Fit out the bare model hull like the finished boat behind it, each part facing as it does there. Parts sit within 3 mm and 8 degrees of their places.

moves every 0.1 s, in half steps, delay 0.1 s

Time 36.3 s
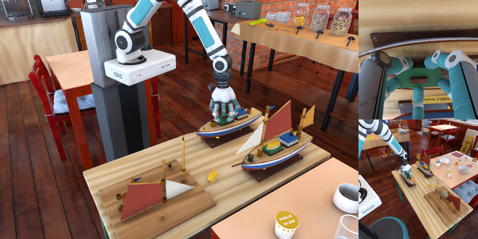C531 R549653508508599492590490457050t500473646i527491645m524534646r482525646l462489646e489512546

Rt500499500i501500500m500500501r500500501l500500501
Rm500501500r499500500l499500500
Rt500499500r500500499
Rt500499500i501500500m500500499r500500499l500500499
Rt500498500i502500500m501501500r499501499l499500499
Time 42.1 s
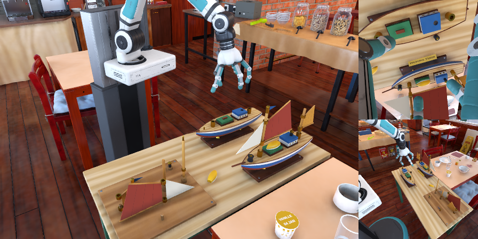C531 R558610507522597487577475441099t500438647i610464632m533545647r468544647l391465633e468497559

R538484494499508492500t500508500m493491500r507491500
R542498493499508492500t500508500m493491500r507491500
R544512492499508492500t500509500m493490500r507490500
R546526492502508493500t500510500m493490500r507490500
R549538493502510495500t500511500m493490500r507490500
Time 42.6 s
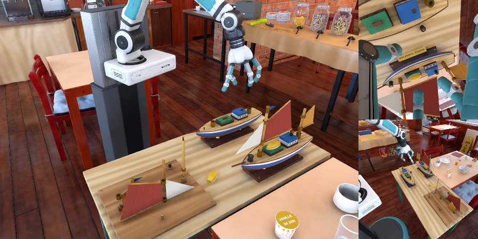C531 R568608505528595485571469436071t500449647i610464632m524533647r477532647l391465633e473500557

R547548494502510495500t500511500m496495500r503495500
R540554494506510498500t500511500m496495500r503495500
R536558493509510501500t500511500m497496500
R531560493513510506500t500511500
R528560494514510510500t500504498i502499498m497495498r503496498
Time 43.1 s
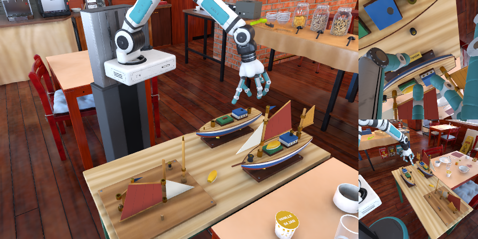C531 R582624503527596488563473428041t500468647i610464632m516522647r484522647l391465633e486509551

R523556494517510511500t500501500i503499497m500499500r501500500
R519552495517508511500t500502500i504499496r500501500
R516546496517506511500m501501500
R512544498515506512500
R509542497515506512500
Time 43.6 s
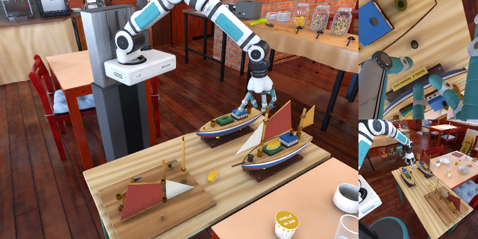C531 R588638502517599500560490420036t500473647i610464632m515521647r485521647l391465633e500523543

R508540497515506512500
R508538497515506512500
R506536498513504512500
R504534499513504512500
R504534499512506510500
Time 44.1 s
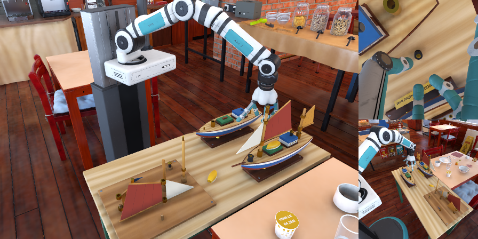C531 R590649501505599513556508417036t500474646i610464632m515521646r485521647l391465633e508539537

R503534497512506510500
R501536497510504509500
R501536497510504509500
R500536500509506507500
R500538500507506506500
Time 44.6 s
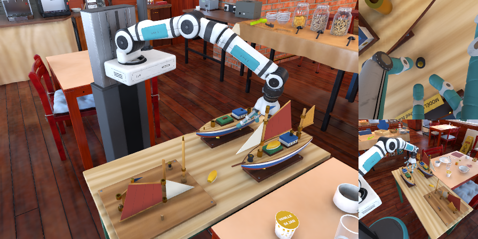C531 R592659501496597523550522416036t500474646i610464632m515521646r485521647l391465633e513555533

R497532499504504505500
R497516499
R498502501500502500500
hold
R498498501500500500500
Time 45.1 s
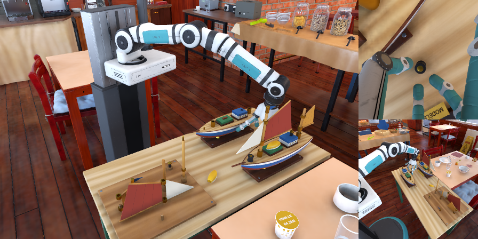C531 R592666501493596527546527415036t500474646i610464632m515521646r485521647l391465633e515565531

hold
hold
R496512501
R497526503
R497532503
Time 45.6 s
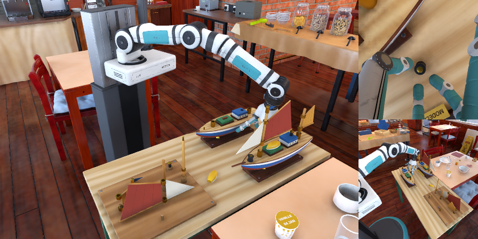C531 R592667501493596527546527416036t500474646i610464632m515521646r485521647l391465633e515566531

R498528501t500501500i502499498m499499500r501498500
R497524499t500505500m497496500r503496500
R497518499r503496500
R496510501t500505500m497496500r503495500
R496502501t500505500i502499498m497496500r503495500
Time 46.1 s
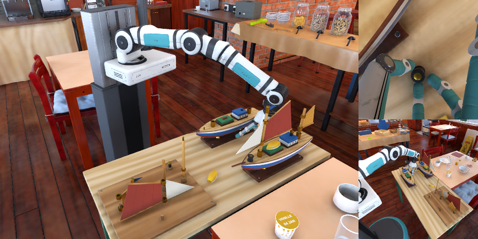C531 R592675501493596527546527416028t500478646i611464631m513518647r487518647l391465633e516572531

Rt500505500m497496500r503495500
Rt500505500m497496500r503495500
Rt500505500m497496500r504495500
Rt500503498m498498498r502497498
Rt500508495i499500501m495494496r505494495l498499498
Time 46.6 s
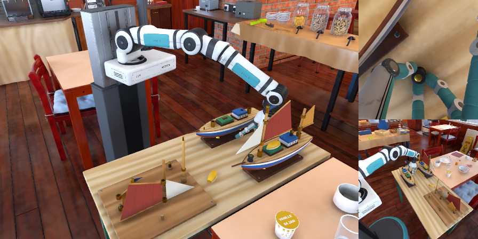C531 R592675501493596527546527416017t500483648i612464630m510514648r490513648l391465633e516572531

Rt500513492i496501504m493490493r508490492l501500501
Rt500515491i493502506m492489493r508489492l504501504
Ri493503506l506502505
Ri494502505l506502504
Ri494502505r508489493l505502504
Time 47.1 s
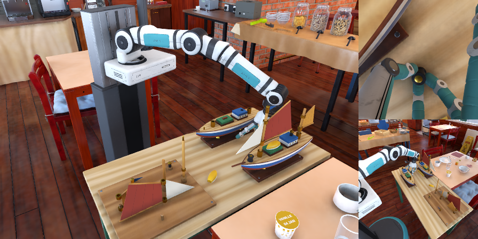C531 R592675501493596527546527416015t500485646i605466636m510513646r491512646l396466637e516572531

R496494501l504502503
R496478501499500498500t500513493l505502503
R496458501497500497500l502501501
R496440499493498494500m492490493l502500501
R494432500491498493500l504501502
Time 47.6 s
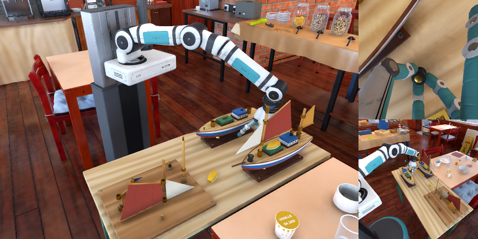C531 R592671502494596526546526415015t500485646i600467640m510513646r491512646l403469641e515567531

R491432499488500490500
R487434500487500488500
R485434501484500487500r508488492l503501502
R483434500482500485500
R478432499482498485500
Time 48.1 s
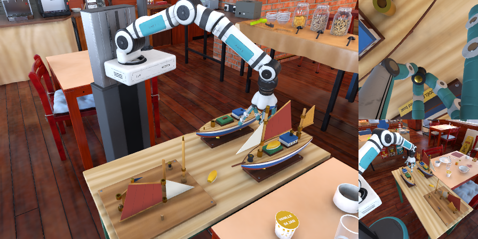C531 R590654501504599515549511413015t500485646i600467640m510513646r491512646l406470643e509542536

R474430499481498483500
R468426499479500484500
R461424497479500484500
R451420494480500486500l499500499
R440420492483498487500
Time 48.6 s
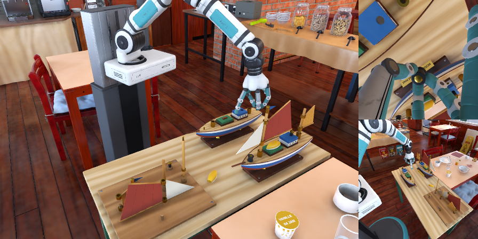C531 R582633500520598494549485414015t500485646i600467640m510513646r491512646l408470645e496519544

R429424492486498492500
R417432490489498498500l502500501
R408446487494498502500
R403462484500498506500
R398482484507498512500
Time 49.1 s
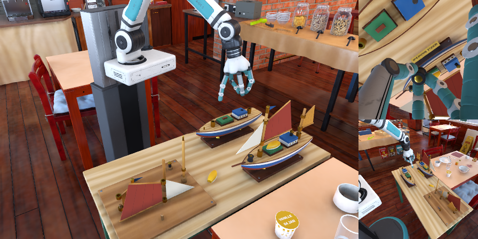C531 R561615497525596485550474417015t500485646i600467640m510513646r491512646l409470645e475502553

R398500484511498517500
R403524484516498520500
R409544484521496522500
R421566486523496522500
R436580489523498522500
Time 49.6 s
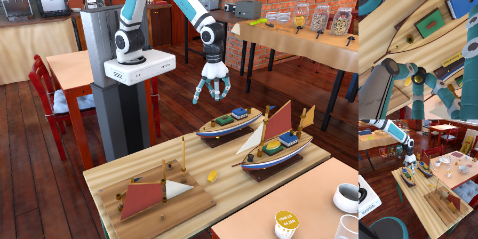C531 R535621494509600499555494417015t500485646i600467640m509513646r491512646l410470645e467499551

R452592492520496520500
R468594493519496517500
R480586497515498512500
R489568500508498505500
R496538499
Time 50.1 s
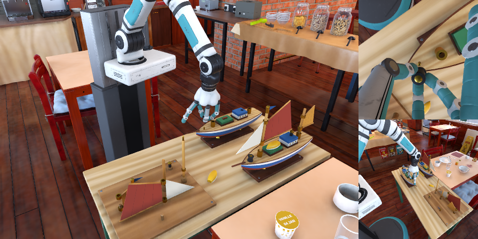C531 R525645492494598516557517419015t500485646i600467640m509513646r491512646l410470645e478510535

R498510501500500500500
R498498501
hold
hold
R498500501499500504500
R498504501499500509500
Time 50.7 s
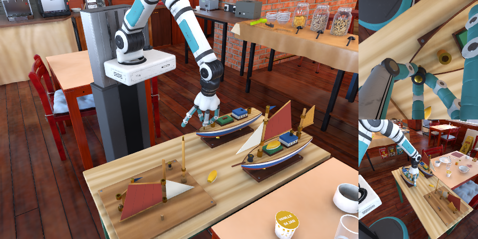C531 R525648492494598517557517420015t500485646i600467640m509513646r491512646l410470645e480513533

R499506503499500509500
R499506503500500506500
R498508501
R498510501
R498508501
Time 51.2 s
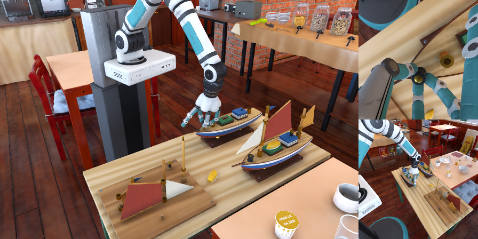C531 R525650493488598517556521420015t500485646i600467640m509513646r491512646l410470645e483516532

R498508501
R497508499
R497510499
R498510501
R498508501
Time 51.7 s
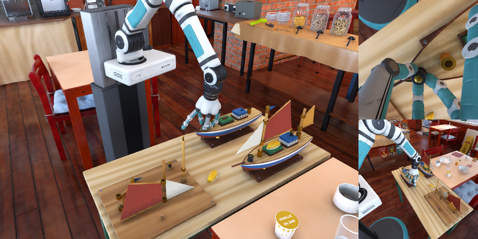C531 R525653493487598517556521420015t500485646i600467640m509513646r491512646l410470645e484517531

R498504501
hold
hold
Rt500507497m496495497r504494497
R498496501t500501500m500499500r501500500
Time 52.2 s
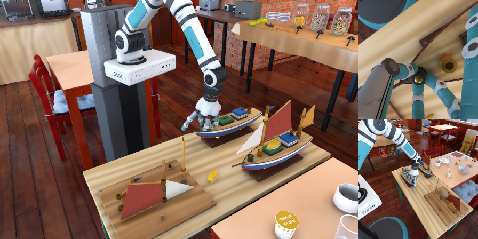C531 R525655493488598517556521420015t500485646i600467640m509513646r491512646l410470645e484518531

Rt500499500m500501500r500501500
R496496501
Rt500499499m500501499r499500499
R497496499m501501499r499501499
Rt500495499i501500499m503504499r497504499l499500499
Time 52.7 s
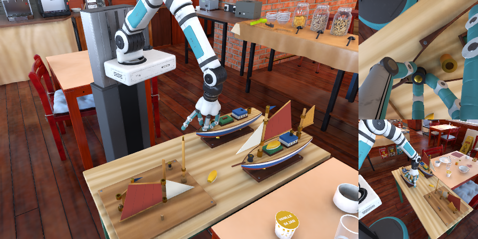C531 R525654493488598517556521420019t500483646i600467640m510514646r490514647l410470645e484517531

Rt500494500i506498495m503505500r496505500l488496493
R498498501t500496501i508498494m502503501r497504501l484495490
Ri509497492l484495489
R498494501i507498494r500501500l490497492
R498478501498502501500l492498493
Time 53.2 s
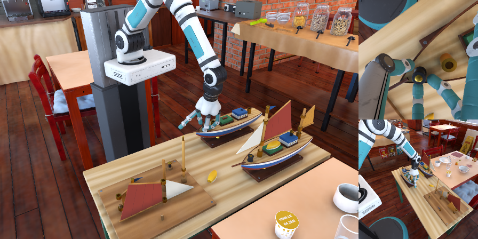C531 R525654493487598517556521420029t500477647i608465634m513518647r486518647l394465635e484517531

R498458501498508501500
R497446499493520498500
R495444498489532498500t500498500i504499496m501501500r499501500
R496442495485540495500t500495500m503504500r497504500
R497442492484542491500t500492500m505507500r495507500
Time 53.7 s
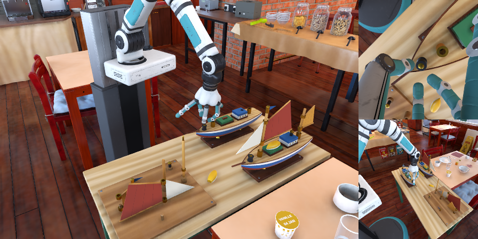C531 R525642492491599512541515410031t500476647i609465633m513519647r486519646l388464630e479511536

R498442490483542487500t500493500i502499498m505507500l499500499
R497444486482542485500t500495500
R497444480482542485500
R497446474483542483500i504499496
R498450467485544482500
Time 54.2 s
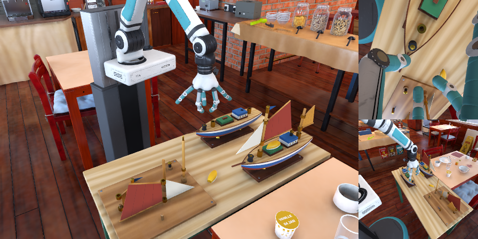C531 R526627488505600496502496400048t500468647i608465633m519526647r482526646l387464629e468501546

R499456458487544481500
R500464449489546481500i502499498
R500474442489546481500
R501486438491546482500
R502500435496546482500i504499496
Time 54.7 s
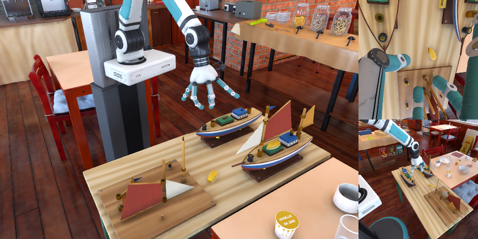C531 R526618474517596479459488410048t500468647i608465633m519526647r481526646l387464629e461498550

R502512435501548485500
R501522440503546486500i503499498
R501530444507544489500
R500534449509544490500i504498496
R502540452511544494500
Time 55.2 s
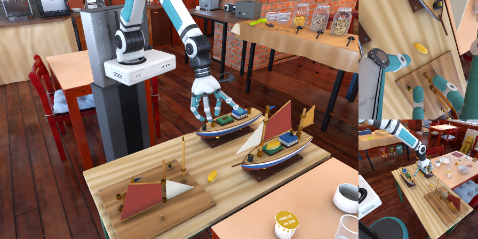C531 R528623457519595475424498436048t500468647i610464632m519526647r481526646l387464629e466503540

R501544457513544495500
R501546461516542496500
R500548466516542498500
R500550470515542501500
R501552474515542501500
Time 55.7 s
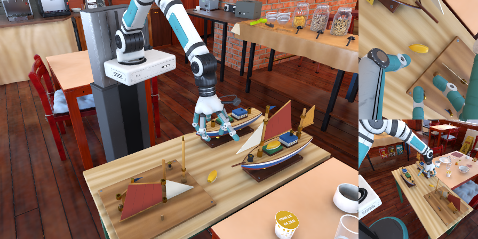C531 R528636446512598482404507472048t500468647i612463629m519526647r481526646l387464629e473513527

R501552478515542501500
R501554480516542503500
R500554483515542505500
R500554487512542504500
R498554490510542505500
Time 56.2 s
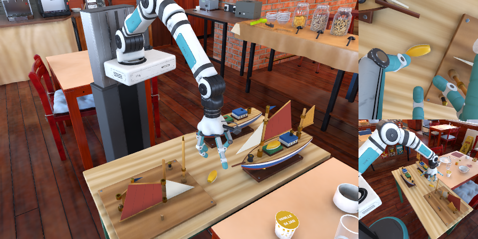C531 R528651441504600493401505513048t500468647i612463629m519526647r481526646l387464629e479528515

R498554494510542505500
R499552496508538504500
R499546498505534502500
R499528498503520501500
hold
